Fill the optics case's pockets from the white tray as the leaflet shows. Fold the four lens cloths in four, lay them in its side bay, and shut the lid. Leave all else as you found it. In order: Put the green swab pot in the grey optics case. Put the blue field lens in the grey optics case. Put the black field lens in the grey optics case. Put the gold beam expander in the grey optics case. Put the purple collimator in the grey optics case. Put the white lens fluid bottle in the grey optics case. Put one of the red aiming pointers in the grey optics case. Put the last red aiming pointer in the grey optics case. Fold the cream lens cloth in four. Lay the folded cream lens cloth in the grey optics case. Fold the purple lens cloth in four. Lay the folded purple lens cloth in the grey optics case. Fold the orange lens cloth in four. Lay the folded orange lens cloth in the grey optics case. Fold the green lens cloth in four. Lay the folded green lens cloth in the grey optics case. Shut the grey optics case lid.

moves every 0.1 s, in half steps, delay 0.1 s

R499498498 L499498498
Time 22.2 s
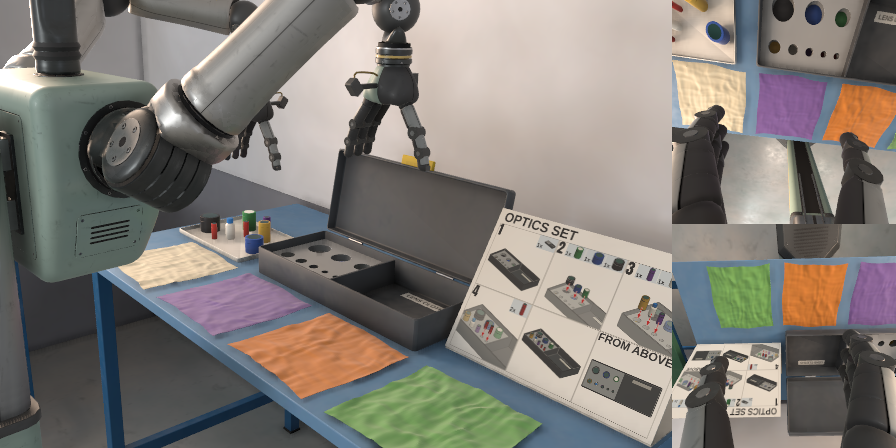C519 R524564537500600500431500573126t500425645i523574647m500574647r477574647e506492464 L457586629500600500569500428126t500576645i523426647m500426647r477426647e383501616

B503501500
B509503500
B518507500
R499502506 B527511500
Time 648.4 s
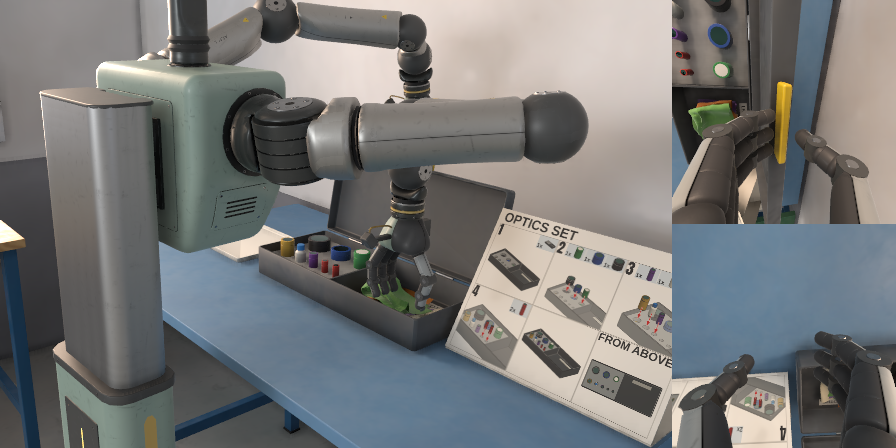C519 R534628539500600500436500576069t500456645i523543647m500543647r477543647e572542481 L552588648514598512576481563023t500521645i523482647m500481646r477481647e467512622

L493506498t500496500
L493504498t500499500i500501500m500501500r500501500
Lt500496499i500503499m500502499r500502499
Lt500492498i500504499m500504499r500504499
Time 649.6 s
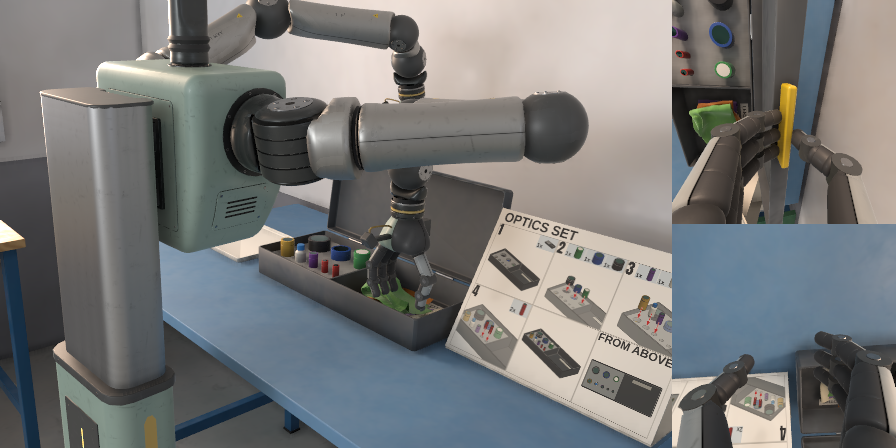C519 R534628539500600500436500576069t500456645i523543647m500543647r477543647e572542481 L549589646516598514575479563010t500516644i523489646m500488646r477489646e462510627

L475494481505500494500t500499500m500499501
L473494481505500494500t500501500m500499501r500498500
L471496479504500495500
L470496478504500495500m500499500
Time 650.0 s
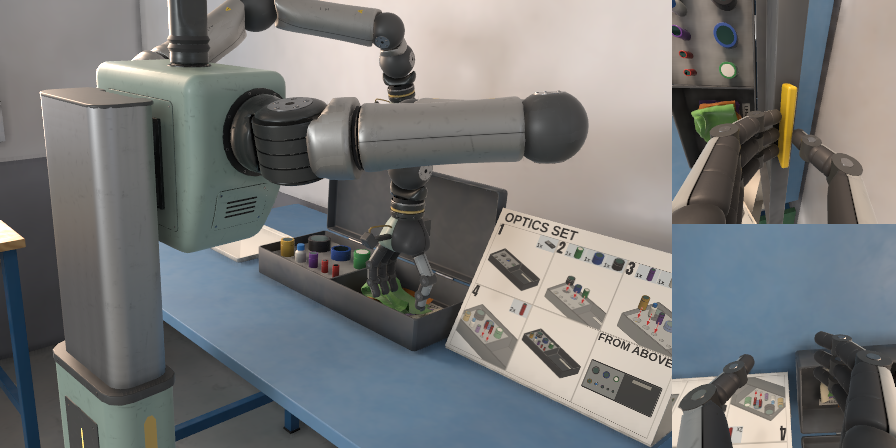C519 R534628539500600500436500576069t500456645i523543647m500543647r477543647e572542480 L544588642521596518574473562012t500517645i523488646m500487646r477488646e455506632

L471498479505500494500
L473498478505502494500t500498500i500497500m500498500r500498500
L471500479504502495500
L470500478504500495500t500497500
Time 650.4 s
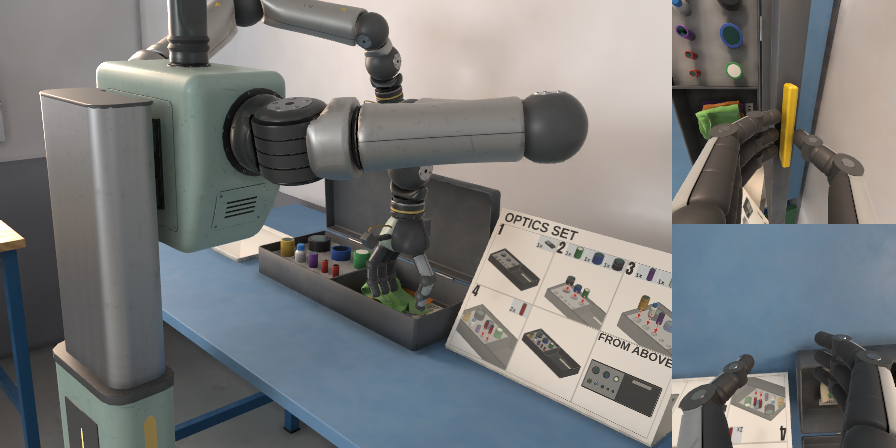C519 R534628539500600500436500576069t500456645i523543647m500543647r477543647e572542480 L539588638525595521573468560014t500518645i523487646m500486646r477486646e450505634

L472502476505500494500
L471502479505500494500
L471504479504500495500t500498500
L471504479505500494500
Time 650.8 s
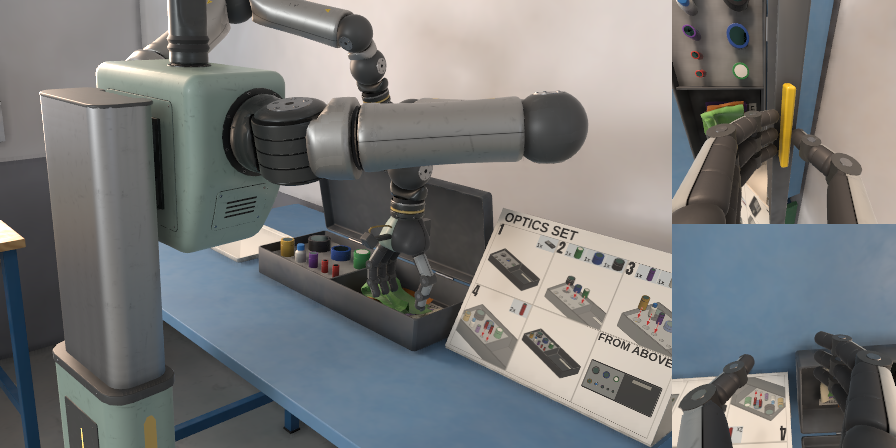C519 R534628539500600500436500576069t500456645i523543647m500543647r477543647e572542480 L533589633529592524571462559013t500516645i523485646m500485646r477485646e443503638

L471506479505500494500
L471506479504500495500
L473508478504500495500
L475508481504500495500
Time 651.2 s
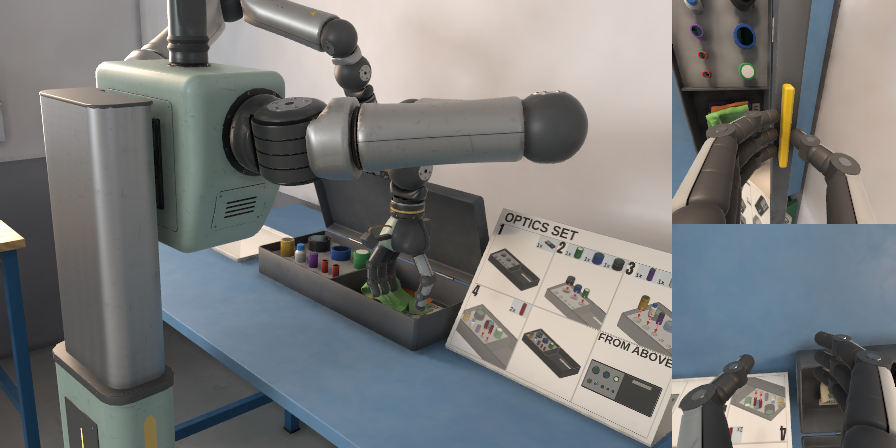C519 R534628539500600500436500576069t500456645i523543647m500543647r477543647e572542480 L528590629533590527570457558012t500515645i523485646m500485646r477485646e441503639

L477508483504500495500t500501500
L478506484505500496500
L481506485505500496500
L487504490
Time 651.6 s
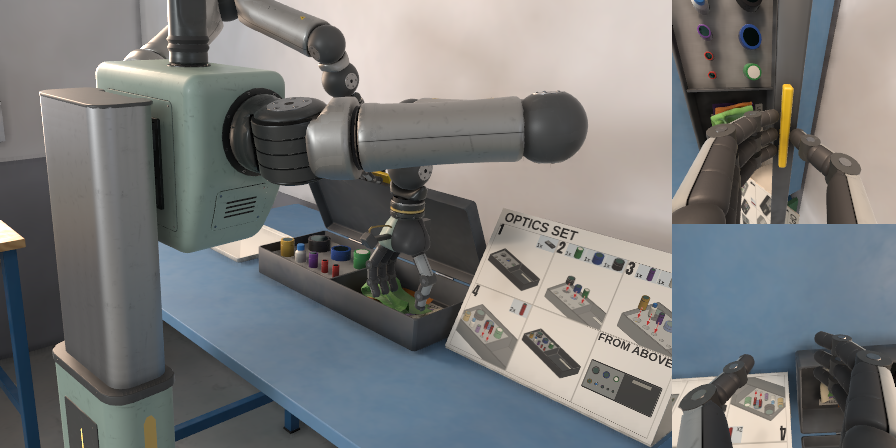C519 R534628539500600500436500576069t500456645i523543647m500543647r477543647e572542480 L524592625536588530568453556013t500516645i523485646m500485646r477485646e439502640

hold
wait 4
L498498501
hold
hold
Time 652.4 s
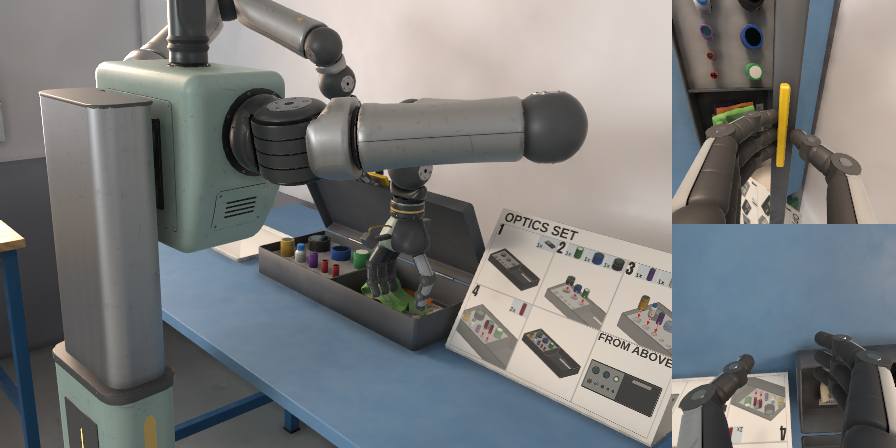C519 R534628539500600500436500576069t500456645i523543647m500543647r477543647e572542480 L523593624537588531568452556014t500516645i523485646m500485646r477485646e439502640

L492502496500500497500i500501501
L485506491502500496500t500501500i500500501r500500501
L480508487504500495500
L481510485504500495500t500502500i500499500m500499500r500499500
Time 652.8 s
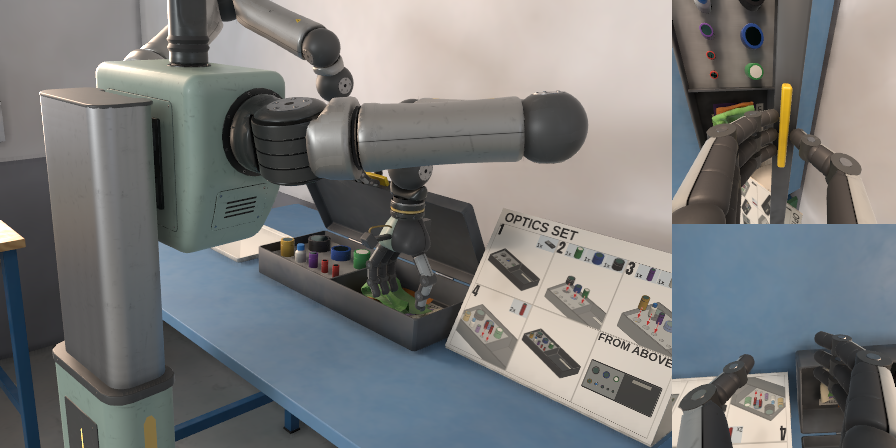C519 R534628539500600500436500576069t500456645i523543647m500543647r477543647e572542480 L522594624538587531567451556014t500516645i523485647m500485646r477485646e439502640

L479512483505500496500t500502500i500498500m500498501r500498500e505496494
L481512485505500496500t500501500i500499500m500499501r500499500
L482512486505500494500t500503500i500497500m500497500r500497500
L480514487504500495500t500501500i500499500m500499500r500499500
